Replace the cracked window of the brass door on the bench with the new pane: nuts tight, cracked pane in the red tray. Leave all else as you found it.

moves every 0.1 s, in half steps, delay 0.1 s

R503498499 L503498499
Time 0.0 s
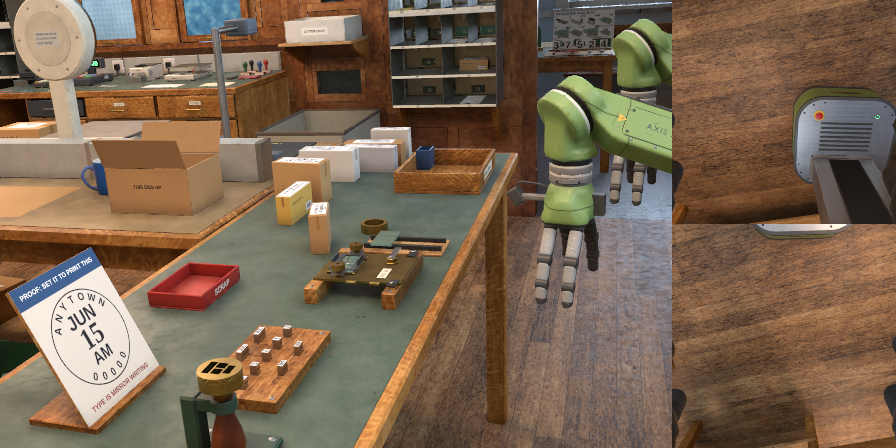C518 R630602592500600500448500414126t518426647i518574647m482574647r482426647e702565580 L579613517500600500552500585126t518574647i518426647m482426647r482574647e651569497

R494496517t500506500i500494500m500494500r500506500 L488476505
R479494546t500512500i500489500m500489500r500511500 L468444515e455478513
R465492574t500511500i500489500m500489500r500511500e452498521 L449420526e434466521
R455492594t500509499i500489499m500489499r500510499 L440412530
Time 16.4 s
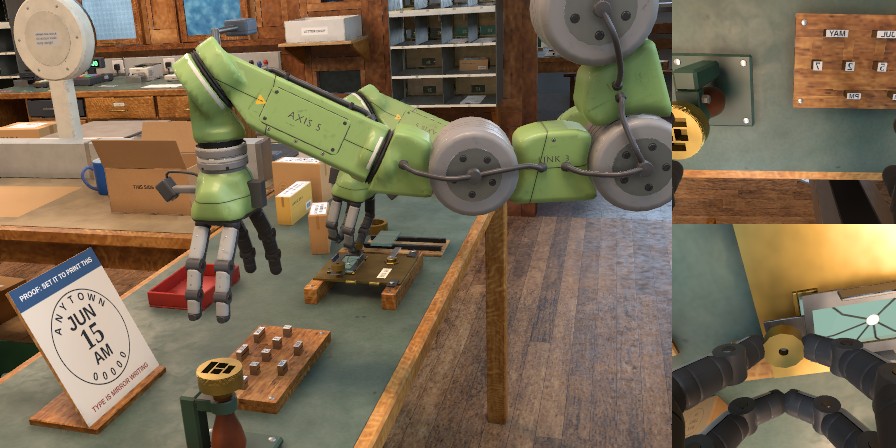C518 R497619595479597506474500403018t519483646i518517646m482506642r482494642e578578560 L463589471500600500534500594126t518574647i518426647m482426647r482574647e535554461

R505498485500378500500i500484494m500497499r500503499
R507498486498378499500t500509496i500485494m500499499r500501499
R511498487498378499500t500508497i500486495r500501500
R513498491500378500500
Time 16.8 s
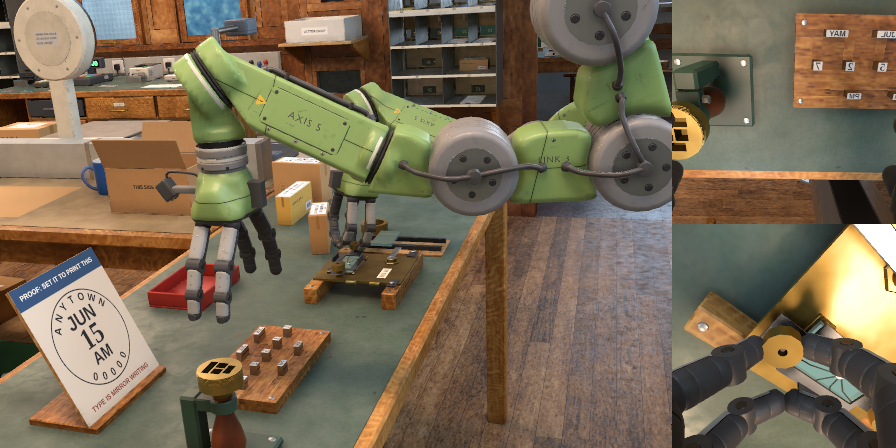C518 R498619591482598487558500419018t518483646i518517647m482507643r482493643e575573563 L463589471500600500534500594126t518574647i518426647m482426647r482574647e535554461

R514498494502378501500t500510497i500485495m500497499r500503499
R516498495500378500500t500511496i500483494m500496499r500504498
R516498499500378500500
R517498502500378500500t500510496i500485494m500497499r500503499
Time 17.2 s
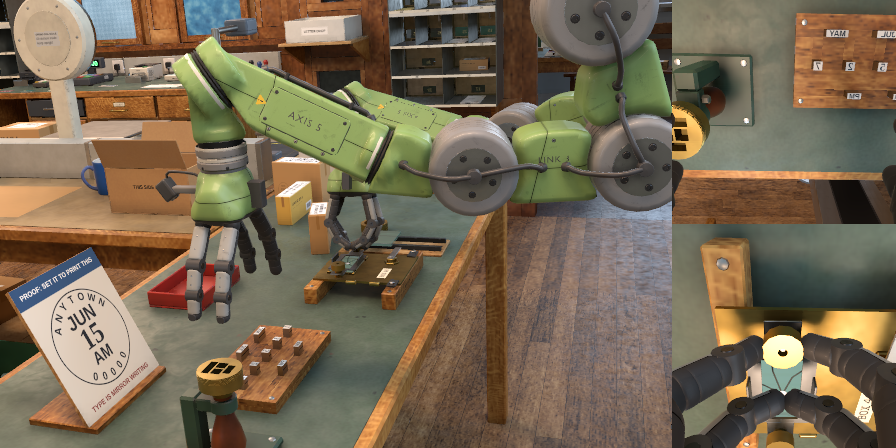C518 R501619589499597478600500493018t518483646i518517647m482506643r482493643e569564567 L463589471500600500534500594126t518574647i518426647m482426647r482574647e535554461

R515498505500378500500t500509497i500486495m500499500r500501500
R514498507500378500500t500508497i500487495
R513498511500376500500i500488496m500500499r500500499
R510498512500376500500i500489496m500501500r500499500e487478491
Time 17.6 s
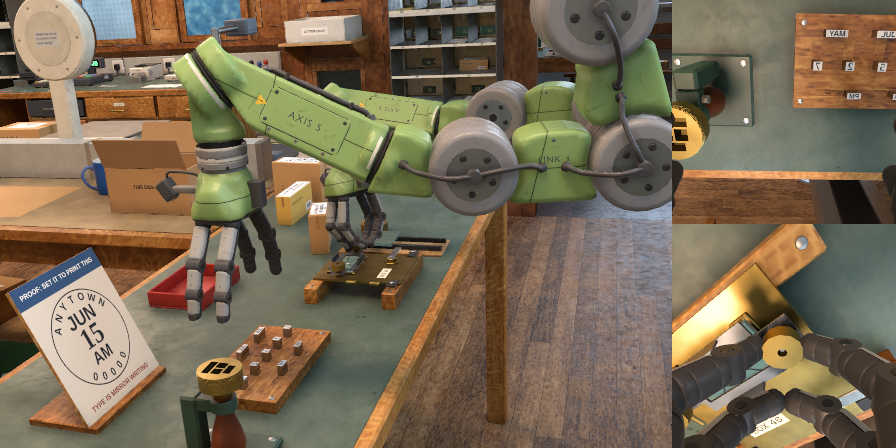C518 R504619591517597485568500573018t518482646i518517647m482507643r482493643e564556567 L463589471500600500534500594126t518574647i518426647m482426647r482574647e535554461

R507498513500386500500t500508497e495490488 Le497502501
R505498507500428500500t500509497i500487496m500499500r500501500e497500492
R504498502500472500500t500510497i500486495m500497499r500503499e499502497
Rt500510496i500485494r500504498
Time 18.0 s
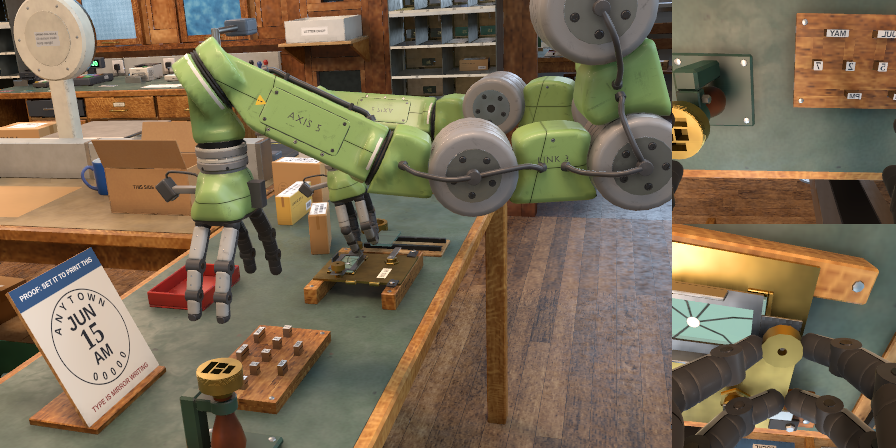C518 R505619593522597498509500600018t518482646i518517647m482507643r482492643e563555565 L463589471500600500534500594126t518574647i518426647m482426647r482574647e535554461

Ri500486495r500503499
Rt500507497i500490496m500499499r500501499
R503500499499504502500t500502499i500497499m500499500r500500501
R501500498499514502500t500499500i500501500m500501500r500499500
R501498494500554500500t500499500i500501500m500502500r500498500
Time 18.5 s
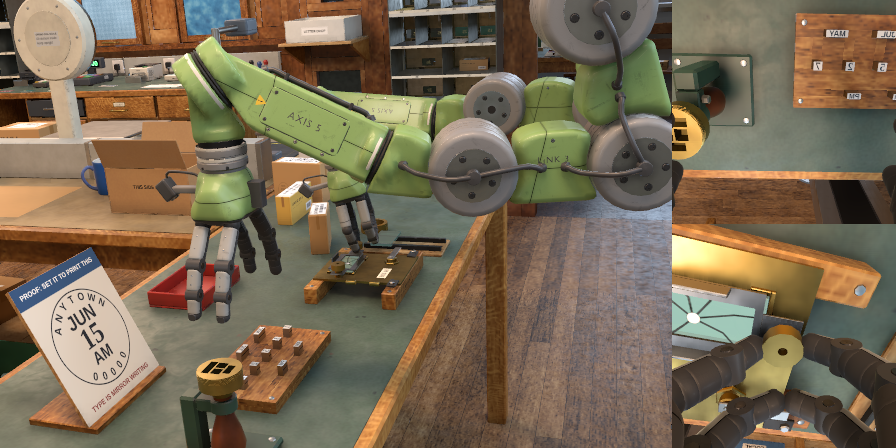C518 R505619593522598498509500600019t518482646i518517647m482507643r482493643e563555565 L463589471500600500534500594126t518574647i518426647m482426647r482574647e535554461

R498498490500596500500t500498500i500502500m500502500r500498500
R495500488500618500500t500498500i500502500m500503500r500497500
R492500489500622500500t500496500i500504500m500504501r500496501
R491500491500622500500t500497500m500505501r500495501
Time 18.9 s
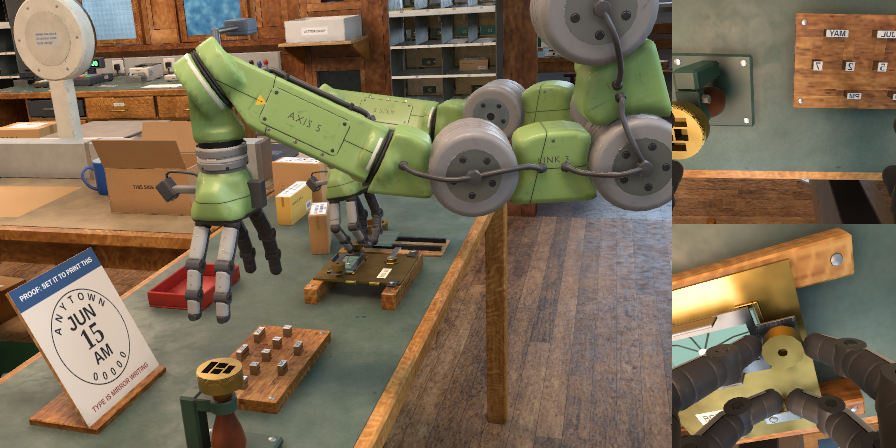C518 R504619591516598484571500570025t518479647i518520647m482510643r482490643e565561567 L463589471500600500534500594126t518574647i518426647m482426647r482574647e535554461

R490498493500622500500t500499500m500508502r500492502
R489498495500622500500t500501500i500500499m500508502r500492502
R489500499500622500500m500507502r500493502
R489500504500622500500m500505501
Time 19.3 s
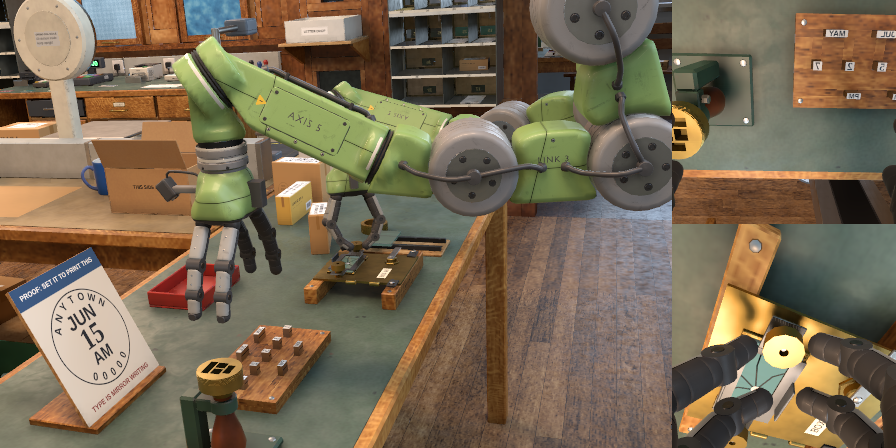C518 R501619589498598478599500489029t518478647i518522647m482518645r482482645e570571566 L463589471500600500534500594126t518574647i518426647m482426647r482574647e535554461

R488498505500622500500m500503501r500497501
R491498509499622502500m500502501
R492498512500622500500
R496498513500622500500
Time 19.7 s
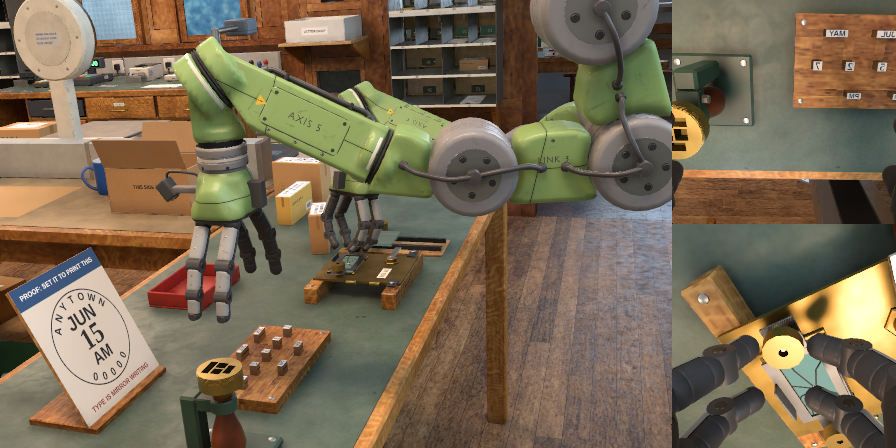C518 R498619591481597488554500416028t518478647i518522646m482521646r482479646e575580563 L463589471500600500534500594126t518574647i518426647m482426647r482574647e535554461

R498498513500622500500
R503500513500622500500
R504498513500622500500
R507498513500622500500
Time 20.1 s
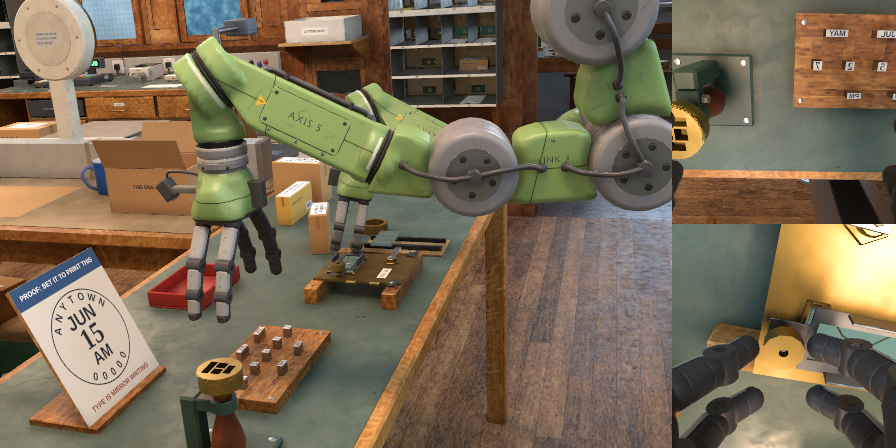C518 R498619595479598506470500405028t518478647i518522646m482522647r482478646e577584560 L463589471500600500534500594126t518574647i518426647m482426647r482574647e535554461

R511498510500622500500
R513500509500622500500
R515500505500624500500
R514498503500622500500
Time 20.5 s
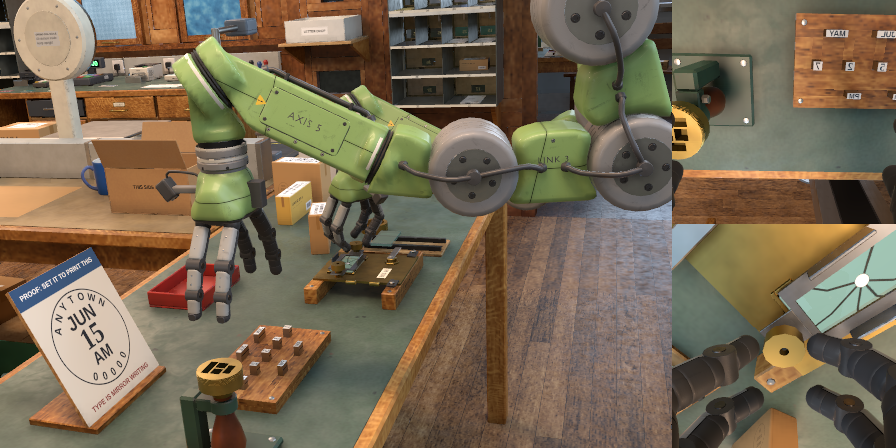C518 R500619597492598520407500463028t518478647i518522646m482522647r482478646e573584560 L463589471500600500534500594126t518574647i518426647m482426647r482574647e535554461

R516498499500622500500
R515498496500620500500
R514498494500622500500
R513498491500622500500
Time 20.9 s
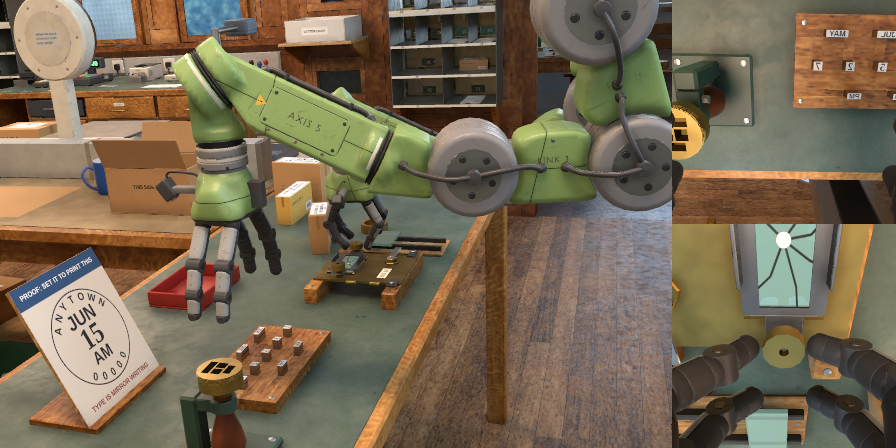C518 R503619597511598519413500549028t518478647i518522646m482522647r482478646e566581562 L463589471500600500534500594126t518574647i518426647m482426647r482574647e535554461

R512498490500614500500
R508498493501572498500
R504498497500526500500
hold
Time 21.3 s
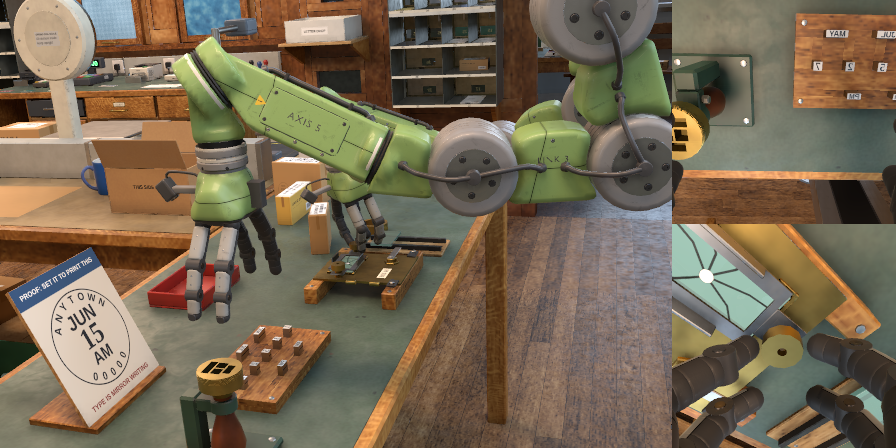C518 R505619595521597509461500592028t518478647i518522646m482522647r482478646e563574563 L463589471500600500534500594126t518574647i518426647m482426647r482574647e535554461

hold
R503498499500496500500t500503500i500498500m500497500r500503500
R501498498500486500500t500505500i500496500m500495500r500505500
R498498504500446500500t500505500i500496500m500495500
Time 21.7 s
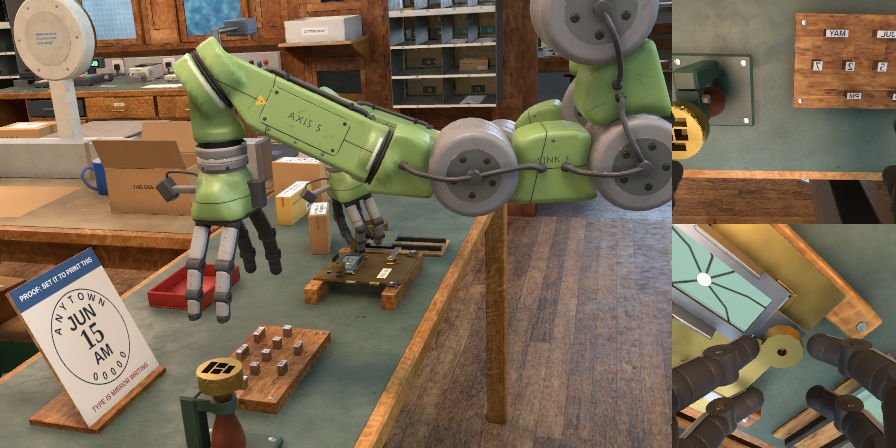C518 R505619595520597509461500592027t518479647i518522646m482521647r482479647e563574563 L463589471500600500534500594126t518574647i518426647m482426647r482574647e535554461

R496498509500404500500t500504500i500496500m500496500r500504500
R493498510500382500500t500504498i500494498m500494498r500506498
R490500506500378500500t500513495i500483493m500483493r500517493
R489500504500378500500t500519491i500473487m500475487r500525487
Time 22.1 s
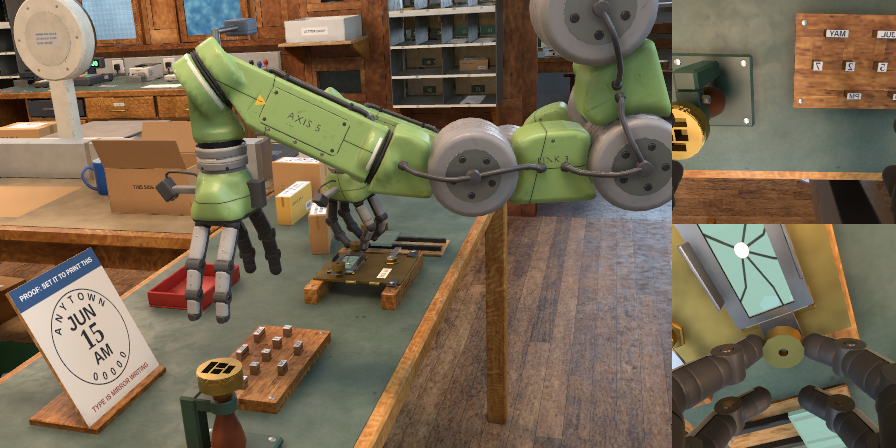C518 R503619597510597520411500545020t518482647i518518646m482514646r482486646e568578560 L463589471500600500534500594126t518574647i518426647m482426647r482574647e535554461

R488498501499378502500t500518492i500475488m500481490r500519490
R487498498499380502500i500476490m500487494r500513494
R489498495500380500500t500516494i500478491m500489496r500511496
R488498492500378500500t500515494m500490496r500510496
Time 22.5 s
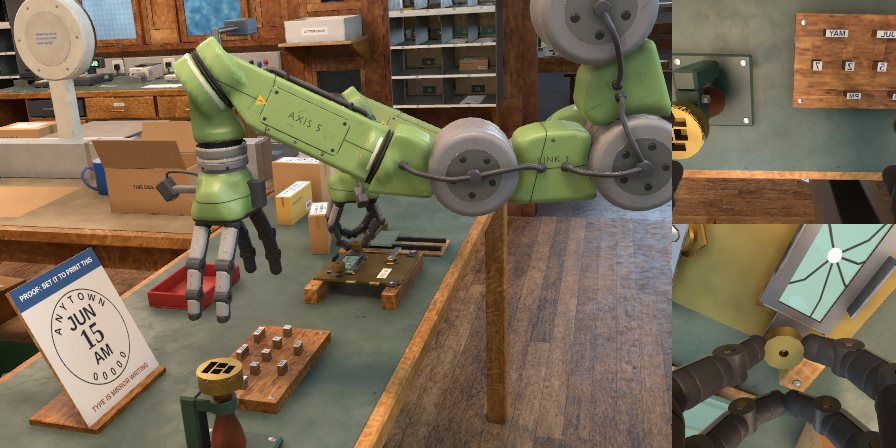C518 R500619597491598520409500459017t519484646i518517646m482506642r482495642e575580559 L463589471500600500534500594126t518574647i518426647m482426647r482574647e535554461

R492498489500378500500t500514495i500480492m500491496r500509496
R495498488500378500500t500513495i500482493m500493497r500507497
R497498487500378500500t500512496i500485495m500495498r500505498
R501498485499378502500t500510497i500486496m500497499r500503499
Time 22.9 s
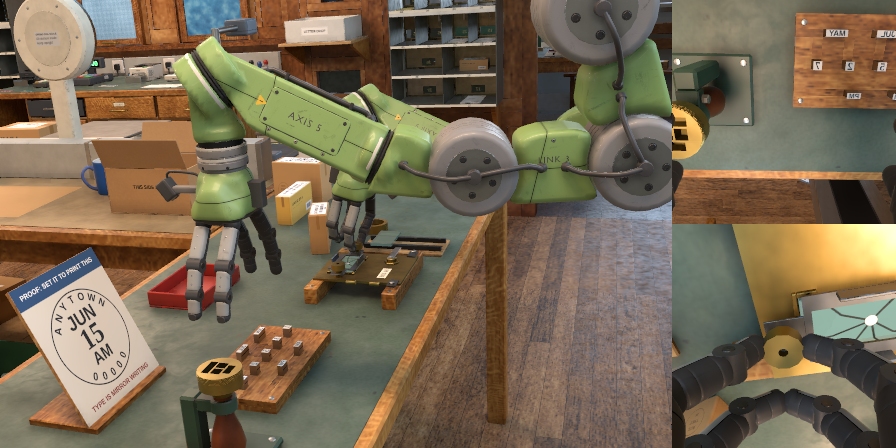C518 R497619594479598506474500403018t519483646i518517646m482506643r482494643e578579560 L463589471500600500534500594126t518574647i518426647m482426647r482574647e535554461

R504498484499378502500t500509497i500488496m500498499r500501499
R507498486500378500500t500508497i500490497m500500499r500499500
R509500487500378500500t500506498i500493498m500502501r500497501
R510500489500378500500t499505498i500494498m500504501r500497501
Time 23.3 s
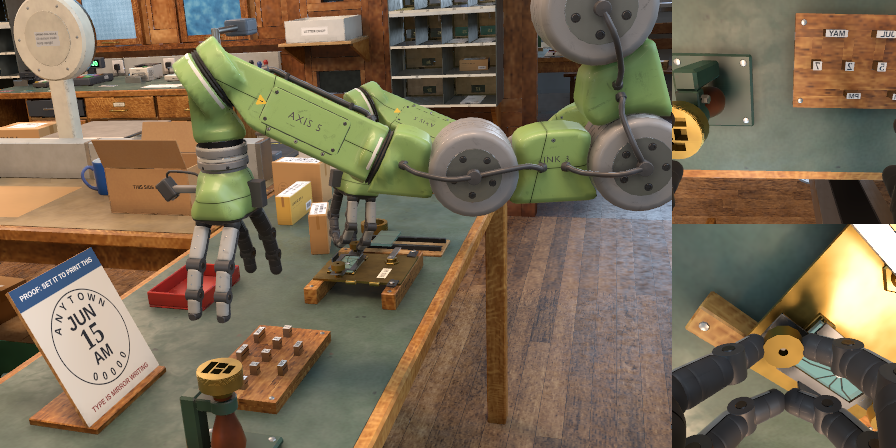C518 R498619591482597487558500419019t519483647i518518647m482507643r482493643e575574564 L463589471500600500534500594126t518574647i518426647m482426647r482574647e535554461

R513498491500378500500r500497501
R516498495500376500500
R515498496500376500500t500506498i501491497m500499500r500501500
R516498499499376502500t500509497i500487495m500494498r500505498
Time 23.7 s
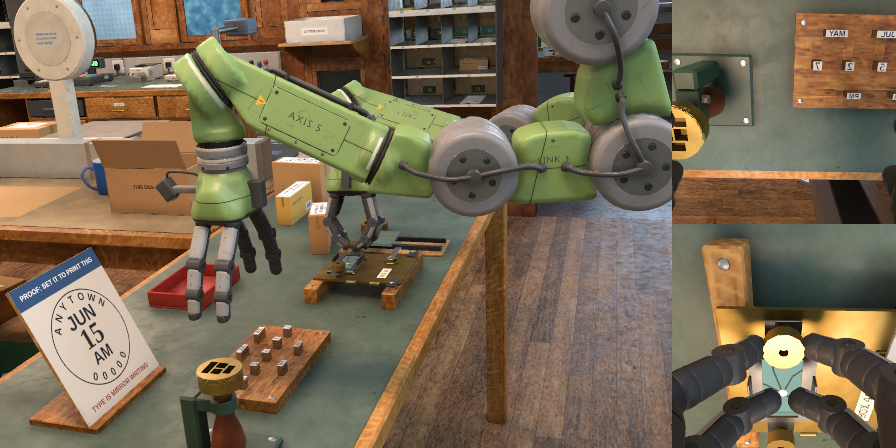C518 R501619590499597478600500494019t518483647i518518647m482510644r482490644e568565567 L463589471500600500534500594126t518574647i518426647m482426647r482574647e535554461

R516498504499378502500t500510496i500485494m500493497r500507497
R515498505500378500500i500486495m500495498r500505498
R513498509502376501500t500509497i500488496m500498500r500502500
R510498512500376500500t500508497i500489496m500499500r500501500
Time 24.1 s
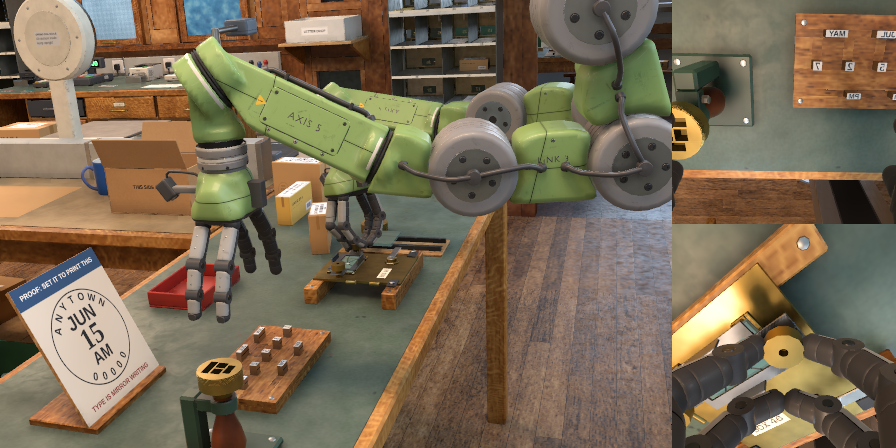C518 R504619591517597485568500574018t518483646i518518646m482507643r482493643e564556567 L463589471500600500534500594126t518574647i518426647m482426647r482574647e535554461

R508498511500386500500e492488489
R505498507500428500500t500507498i500490497m500500499r500500499e497504492
R503498504500472500500t500506498i500491497m500501500r500499500e499506497
hold
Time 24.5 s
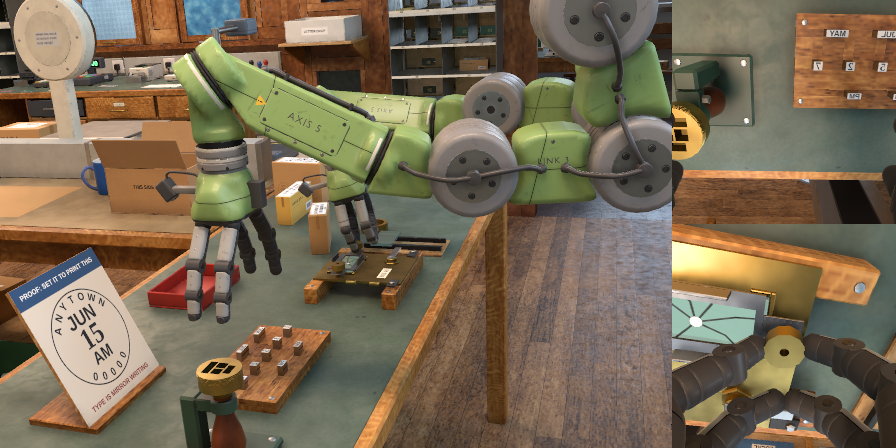C518 R505618593522597498509500600019t519483647i518518646m482507643r482493643e563555565 L463589471500600500534500594126t518574647i518426647m482426647r482574647e535554461

hold
R503500499500504500500t500505498i500493498
R504500497500514500500t500502499i500498499
R501498494499554502500t500499500i500501500
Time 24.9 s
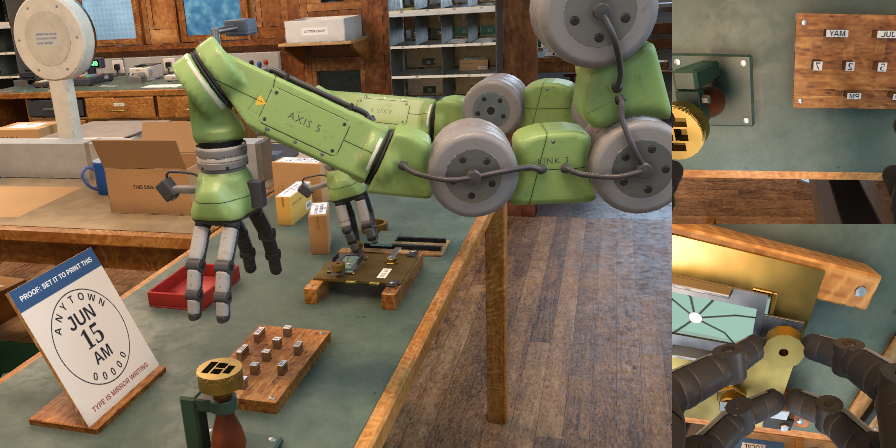C518 R505619593523597498510500599019t519483647i518518646m482508643r482492643e563555565 L463589471500600500534500594126t518574647i518426647m482426647r482574647e535554461

R499500488499596502500t500499500i500501500m500501500r500499500
R495500488500618500500t500498500i500502500m500503500r500497500
R494500490500622500500t500498500i500502500m500504500r500496500
R491498491500622500500t500496500i500504500m500505500r500495500
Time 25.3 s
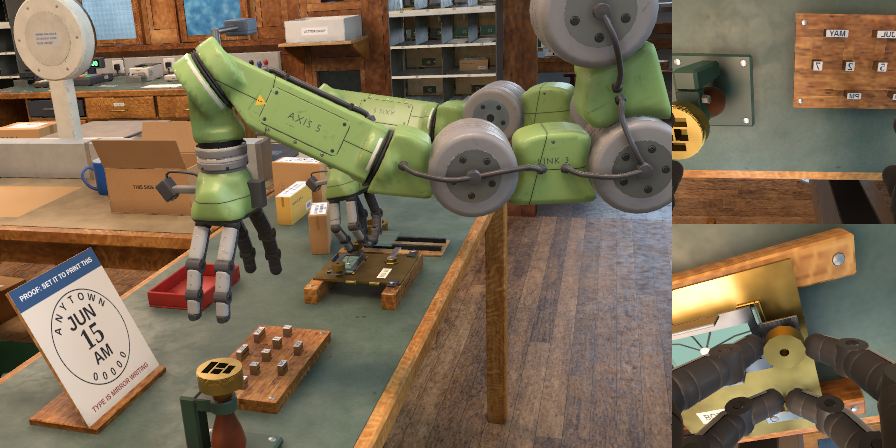C518 R504619591516597484571500571024t518481647i518521647m482509643r482491643e564561567 L463589471500600500534500594126t518574647i518426647m482426647r482574647e535554461

R490498493500622500500t500497500i500502500m500507501r500493501
R488498496500622500500i500501500m500508502r500492502
R489500499500622500500i500499500m500507503r500493503
R488500501500622500500m500506502r500495502
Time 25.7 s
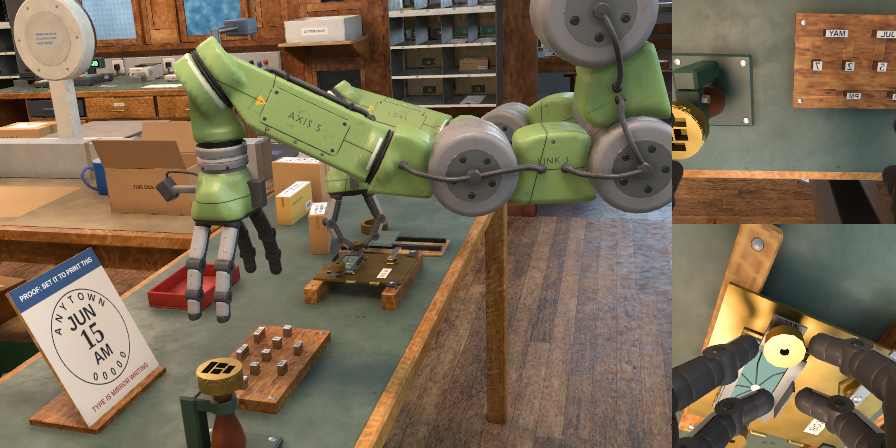C518 R501619589500598478600500501029t518477647i518523647m482516644r482484644e568569567 L463589471500600500534500594126t518574647i518426647m482426647r482574647e535554461

R488498505500622500500r500497501
R491498509500622500500t500501500
R493498510500622500500r500498500
R496498512500622500500
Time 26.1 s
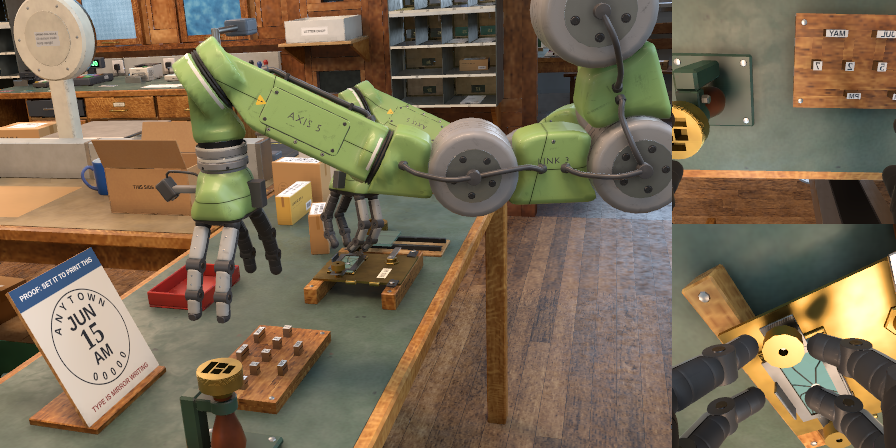C518 R498619591482598488555500416028t518478647i518522647m482521646r482479646e575581563 L463589471500600500534500594126t518574647i518426647m482426647r482574647e535554461

R497498514500622500500
R502500514500622500500
R504500513500622500500
R508498511500622500500
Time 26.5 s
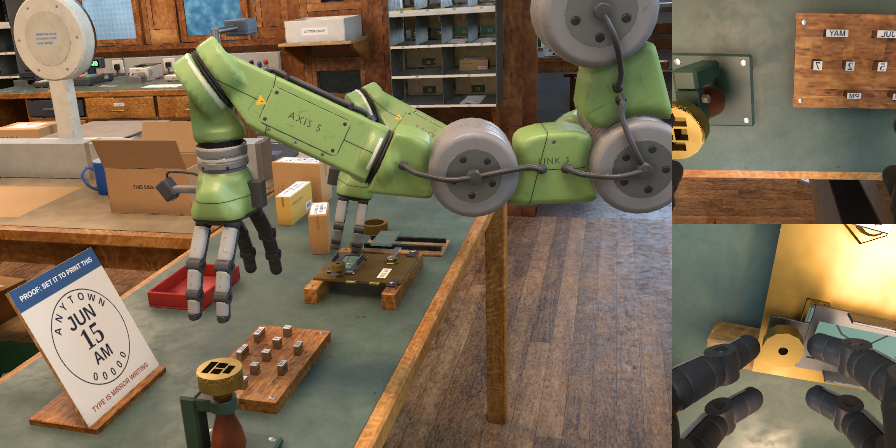C518 R497619595479598507470500405028t518478647i518522647m482522646r482478646e576585560 L463589471500600500534500594126t518574647i518426647m482426647r482574647e535554461

R511498510502622501500
R513498509502622501500
R514498507500622500500e472486502 Le497502501
R514498503500622500500
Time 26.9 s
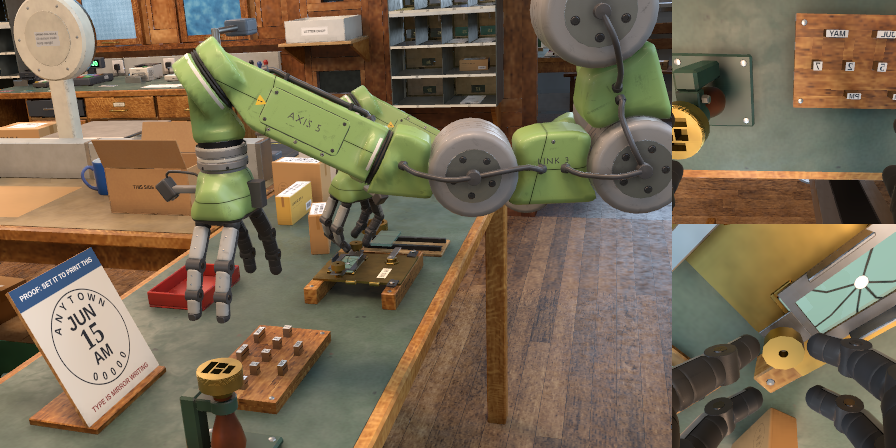C518 R500619597492597521407500463028t518478647i518522647m482522646r482478646e572584560 L463589471500600500534500594126t518574647i518426647m482426647r482574647e535554461

R516498499500622500500
R515500496500620500500
R514498494500620500500
R513498491502620501500
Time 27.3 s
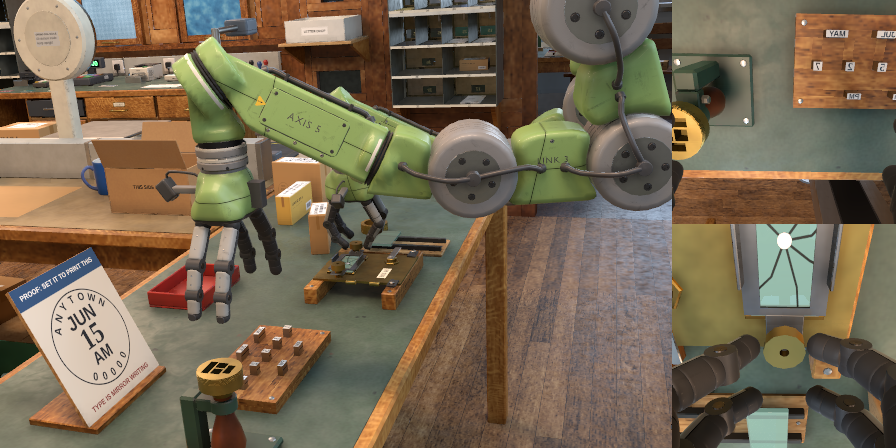C518 R503619597511597519413500549028t518478647i518522647m482522646r482478646e565580562 L463589471500600500534500594126t518574647i518426647m482426647r482574647e535554461

R512498490502614501500
R508500493500572500500
R504498497499528502500
hold
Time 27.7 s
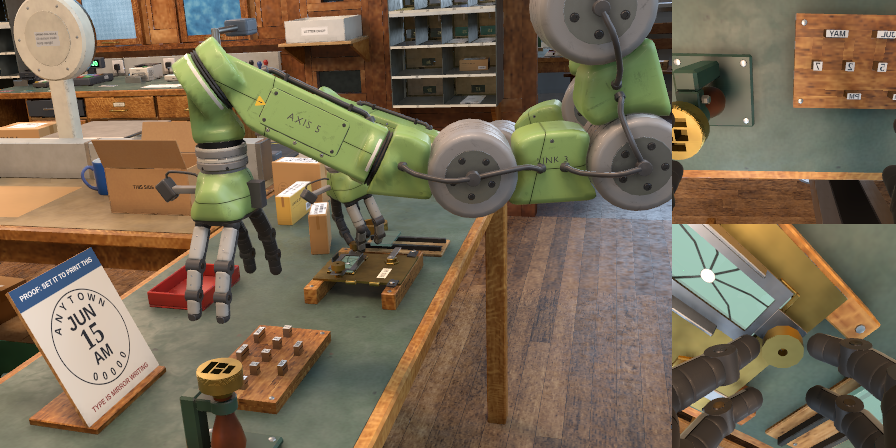C518 R505619595521597509461500592028t518478647i518522647m482522646r482478646e563574563 L463589471500600500534500594126t518574647i518426647m482426647r482574647e535554461

hold
R503500499500496500500t500503500i500497500m500498500r500502500
R502500501501486498500t500505500i500495500m500496500r500504500
R500498504500446500500t500505500i500495500m500496500
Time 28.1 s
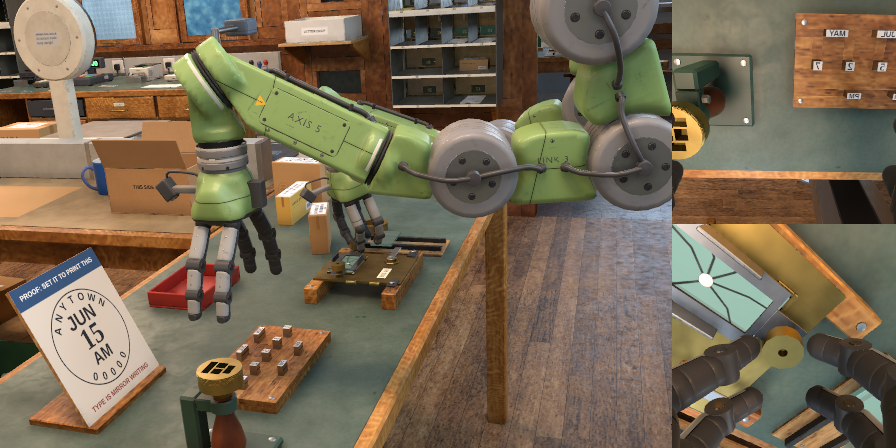C518 R505619595520598509459500591025t518480647i518521647m482521646r482479646e563574563 L463589471500600500534500594126t518574647i518426647m482426647r482574647e535554461

R496498509500402500500t500501500i500496500m500496500r500504500
R493498510500382500500t500502499i500498499m500499500r500500501
R492498507500378500500t500510496i500487495m500489496r500511496
R489498504500380500500t500518492i500476489m500479490r500521490
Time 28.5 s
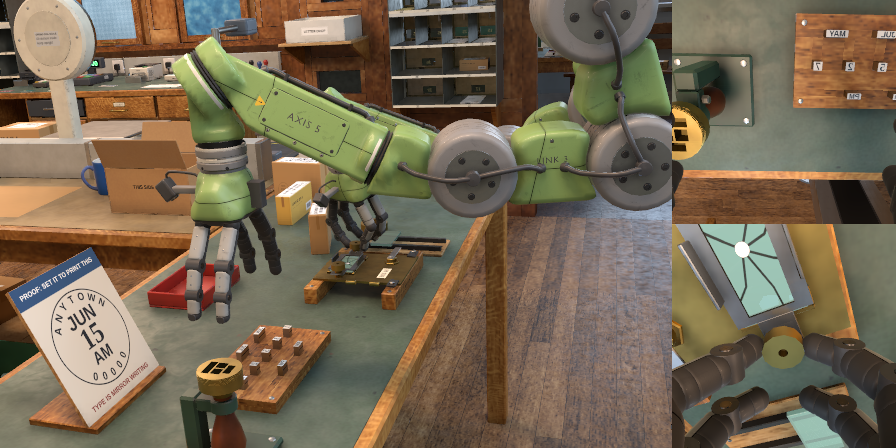C518 R503619597510597520411500545021t519482647i518519647m482517646r482482647e569578560 L463589471500600500534500594126t518574647i518426647m482426647r482574647e535554461

R488498501500380500500t500521491i500470485m500474487r500526487
R487498498500378500500t500519492i500471486m500484492r500516492
R489498495500378500500i500473488m500488495r500512495
R491498491498378499500t500516493i500475489m500491496r500509496
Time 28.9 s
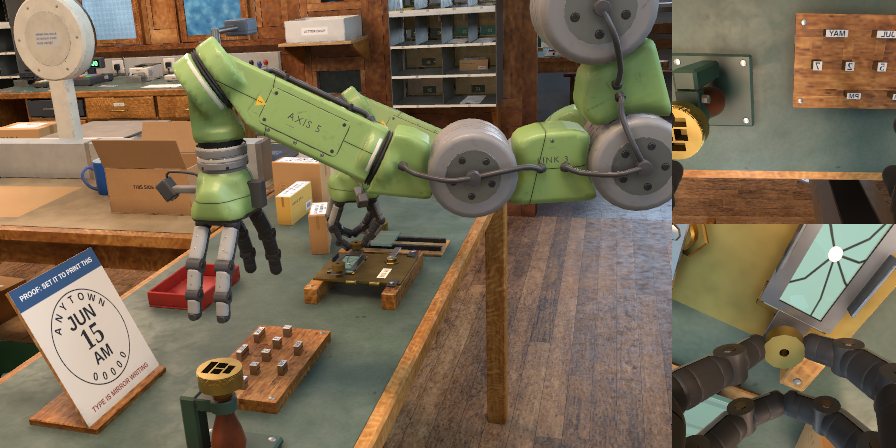C518 R500619597491597520409500459017t519484646i518517646m482505641r482494641e576580559 L463589471500600500534500594126t518574647i518426647m482426647r482574647e535554461

R492498489498380499500t500515494i500477491m500492497r500508497
R496498487500378500500t500514495i500479492m500494498r500506498
R498498486499378502500t500513495i500481492m500495498r500505498
R501498485500378500500t500512496i500483493m500497499r500503499
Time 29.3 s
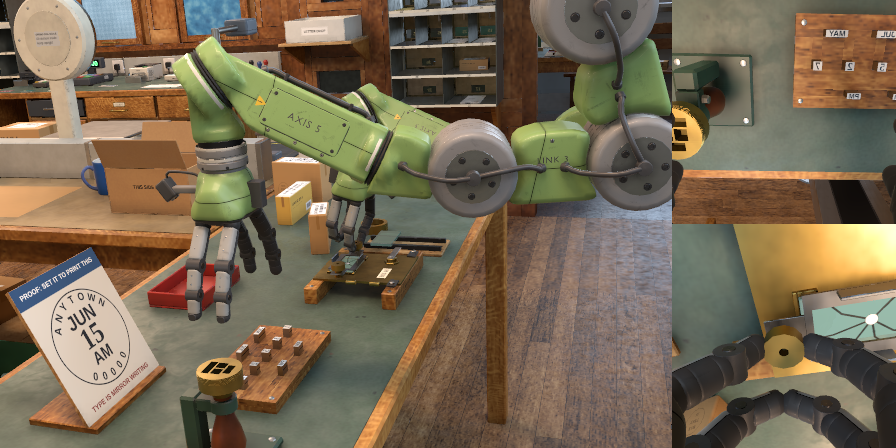C518 R497619594479598506475500403018t519483647i518517647m482505642r482493642e578579560 L463589471500600500534500594126t518574647i518426647m482426647r482574647e535554461

R505498485500378500500t500510496i500485494m500499499r500501499
R507498486500378500500t500509497i500487495m500501500r500499500
R511498487500378500500i500488496m500502501r500499501
R512498490500378500500t499508497i500489496r500499501
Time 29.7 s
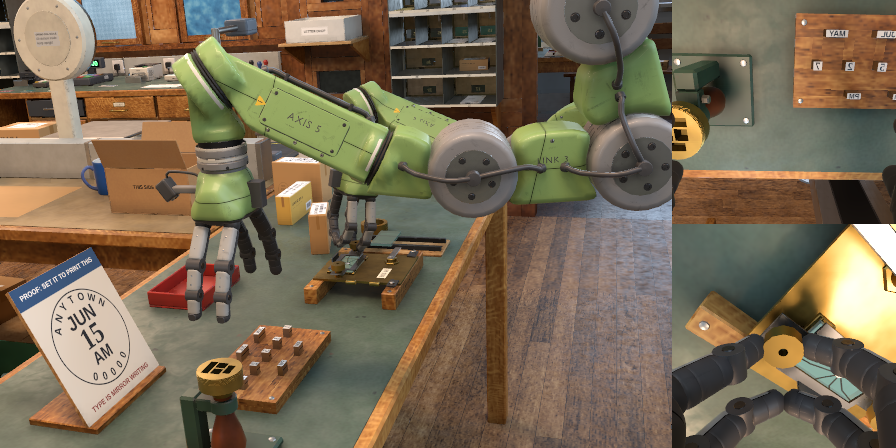C518 R498619591481598489549500413018t519483647i518517647m482506642r482492642e576576563 L463589471500600500534500594126t518574647i518426647m482426647r482574647e535554461

R515498492500378500500i500488496
R516498495500378500500i500489496
R517500497500376500500t500508497m500501500r500499500
R515498501500376500500
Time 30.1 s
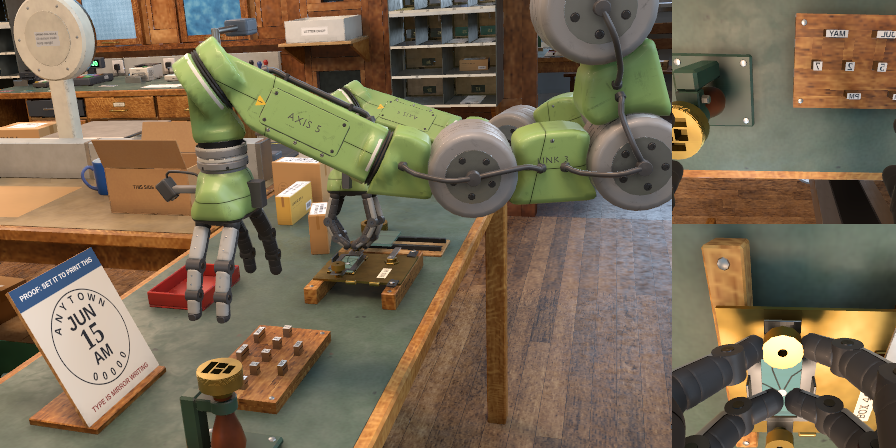C518 R501619589496598478598500483019t518483647i518517647m482508643r482491643e570568566 L463589471500600500534500594126t518574647i518426647m482426647r482574647e535554461

R516498504498376499500
R514498507498378499500t500509497i500488496m500499500r500501500
R513498509500378500500t500510497i500486495m500497499r500503499
R510498512500378500500t500511496i500485494m500496498r500504498
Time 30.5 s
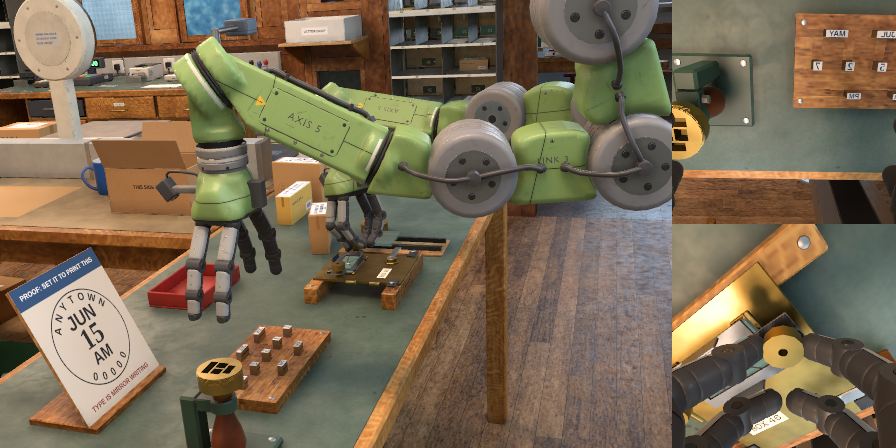C518 R504618591517597485567500574019t518483647i518518647m482508643r482491643e563556567 L463589471500600500534500594126t518574647i518426647m482426647r482574647e535554461

R508498511500386500500i500486495m500498499r500502499e495488488
R505498507500428500500t500509497i500487496m500499500r500500499e499500493
R503498504500472500500i500488496m500501501r500499501e499502497
Rr500499501
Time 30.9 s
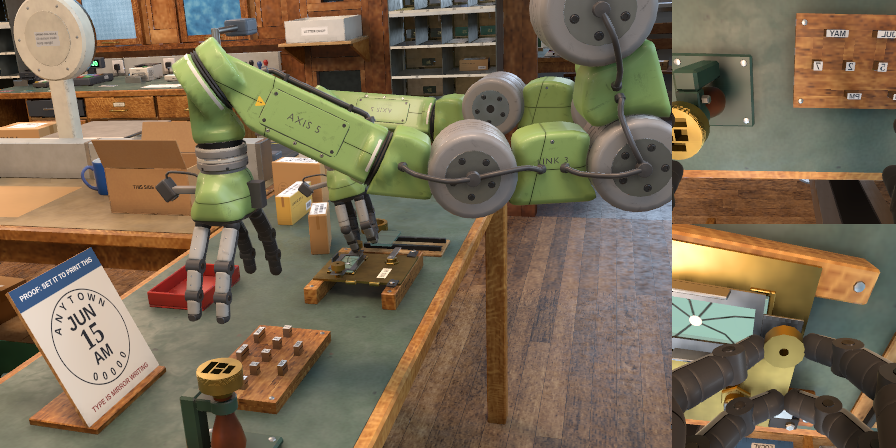C518 R505618593523597498508500600019t518483647i518518647m482507643r482492643e563554565 L463589471500600500534500594126t518574647i518426647m482426647r482574647e535554461

Rt500508497i500489496m500502500r500499501
Rt500506498i500492497m500501500r500499500
R503500499499504502500t500502499i500497499r500500499
R504500497499514502500t500499500i500501500
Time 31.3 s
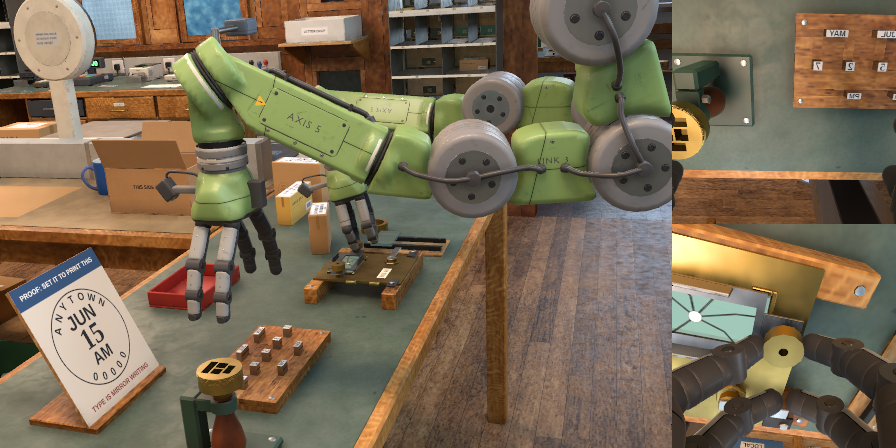C518 R505618593523597498508500600019t518483647i518518647m482508643r482491643e563554565 L463589471500600500534500594126t518574647i518426647m482426647r482574647e535554461

R501500494500552500500t500499500i500501500m500501500r500499500
R498500490500592500500t500498500i500502500m500502500r500498501
R495498488500612500500t500497500i500502500m500503500r500497501
R495498488500614500500t500496500i500504500m500504501r500495501
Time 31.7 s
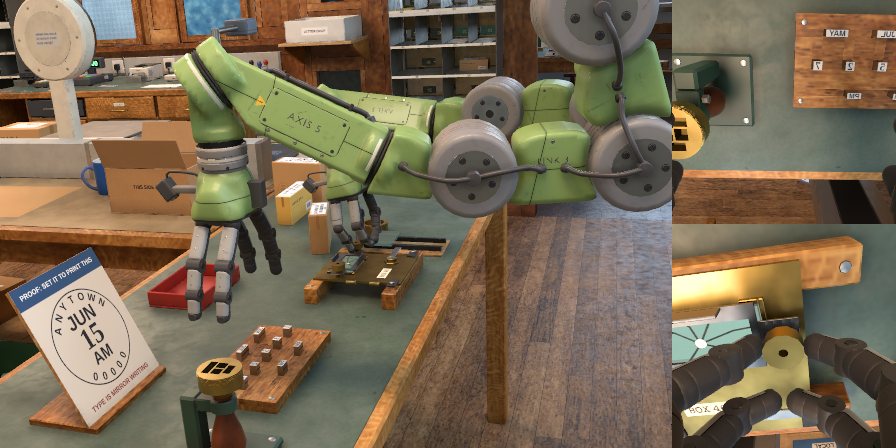C518 R504618591518597486560500580025t518480647i518521647m482510643r482490643e563558567 L463589471500600500534500594126t518574647i518426647m482426647r482574647e535554461

R494498490500614500500m500503500r500496500
R493500492500616500500t500499500i500501500m500506502r500495501
R488498496500616500500m500508502r500494502
R489500499500616500500m500508502r500494502
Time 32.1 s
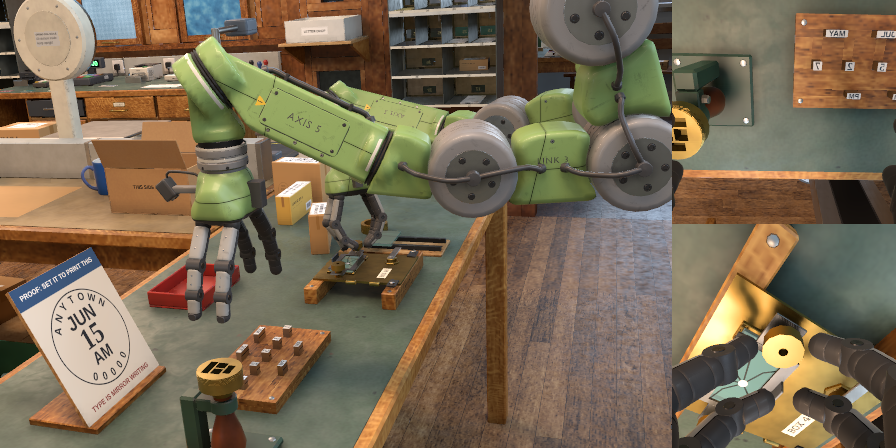C518 R502618589502597478600500509029t518477647i518523647m482516645r482484645e568568567 L463589471500600500534500594126t518574647i518426647m482426647r482574647e535554461

R488500501500616500500r500495502
R489500504500616500500m500503501r500496501
R490498506500616500500m500502501
R493498510500616500500
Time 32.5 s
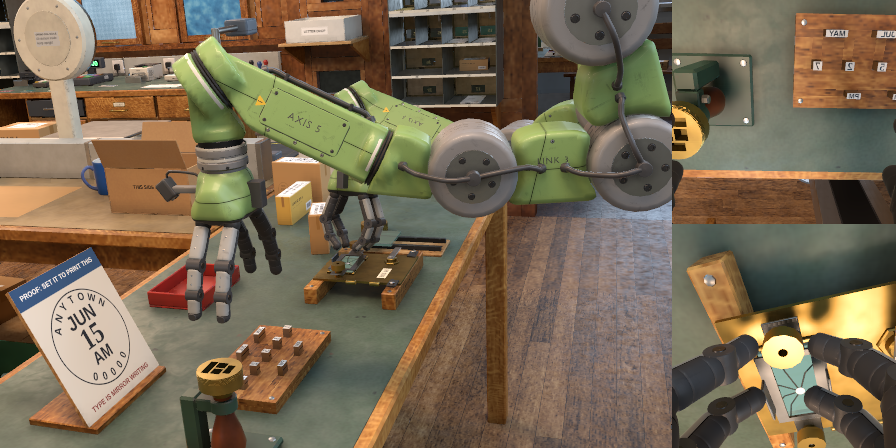C518 R499619590487597482580500440029t518477647i518522647m482521646r482479646e572575565 L463589471500600500534500594126t518574647i518426647m482426647r482574647e535554461

R495498511500616500500
R496498512500616500500
R498498513500616500500
R503498513500616500500
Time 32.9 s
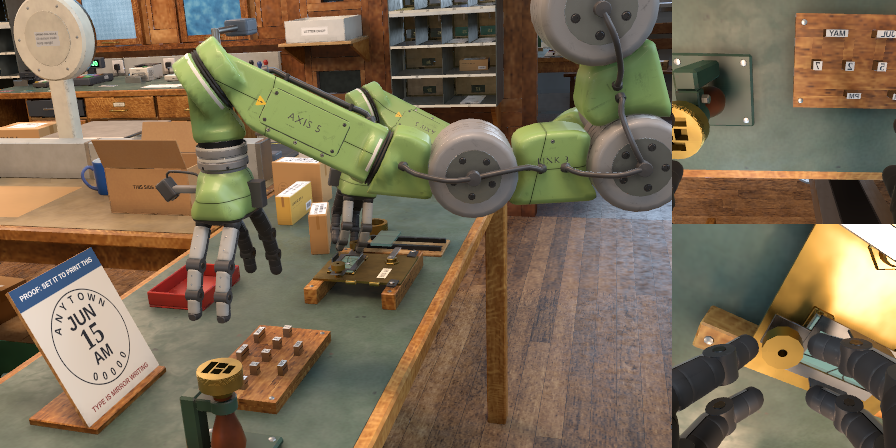C518 R497618593478598500498500400029t518477647i518522647m482522647r482478646e577583561 L463589471500600500534500594126t518574647i518426647m482426647r482574647e535554461

R504500513500616500500
R508500511500616500500
R511498510501616498500
R512498508500608500500
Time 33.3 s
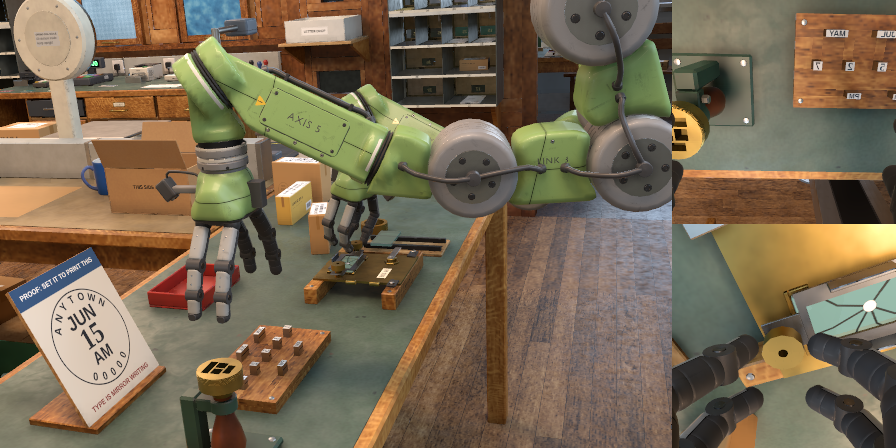C518 R499618597486598517423500436029t518477647i518522647m482522647r482478646e575584560 L463589471500600500534500594126t518574647i518426647m482426647r482574647e535554461

R507500504500568500500
R504500500500526500500
hold
R503498499
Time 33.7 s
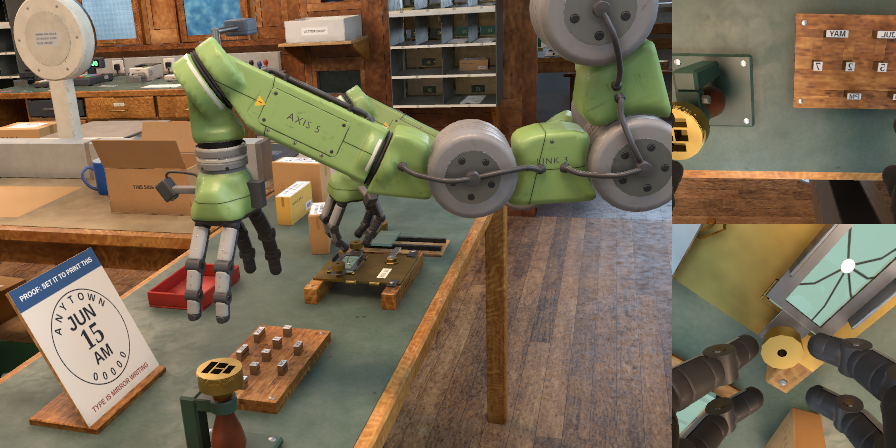C518 R500619597492598520408500462029t518477647i518522647m482522647r482478646e573584560 L463589471500600500534500594126t518574647i518426647m482426647r482574647e535554461

Rt500504499i500496499m500497500r500502500
R503498499500496500500t500506499i500494499m500495500r500504500
R503496499502486501500t500506500i500494500r500504500
R497496496502448501500i500496500m500496500r500504500
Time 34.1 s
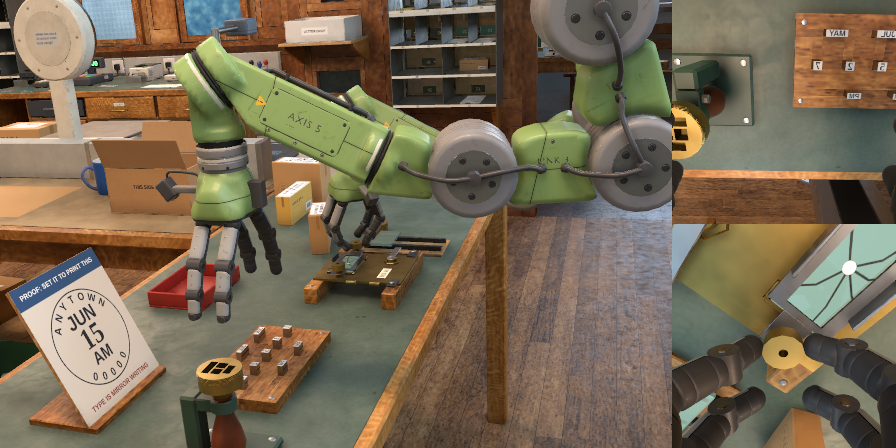C518 R500618597491597520409500458021t518482647i518519647m482518647r482481646e574584559 L463589471500600500534500594126t518574647i518426647m482426647r482574647e535554461

R495498493500410500500t500504499i500494498m500494498r500505499
R494498490500390500500t500512494i500482492m500483493r500516493
R495498488500384500500t500518491i500474487m500476488r500524488
R497498487500384500500t500515493i500477490m500484492r500516492
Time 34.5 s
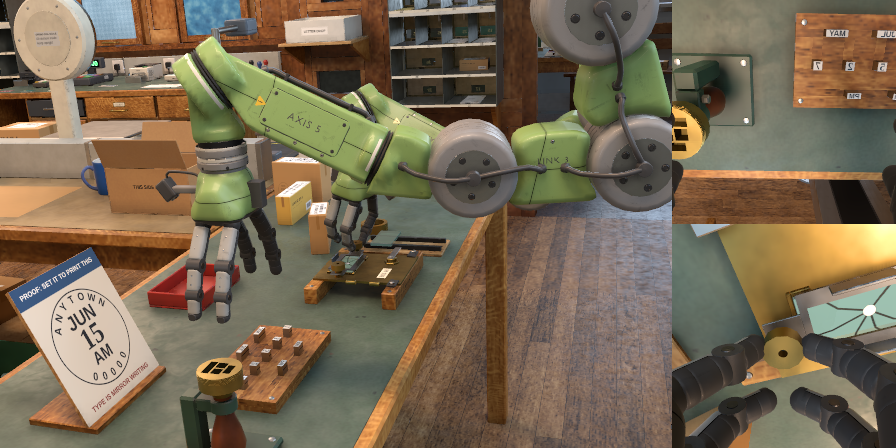C518 R498618595480597509461500408018t519483646i518517646m482505642r482493642e577584560 L463589471500600500534500594126t518574647i518426647m482426647r482574647e535554461

R500498487500384500500t500516494m500490496r500510496
R503498486500384500500i500478491
R505498485500384500500t500515494m500491496
R507498486500384500500t500514494i500480492m500492496r500508497
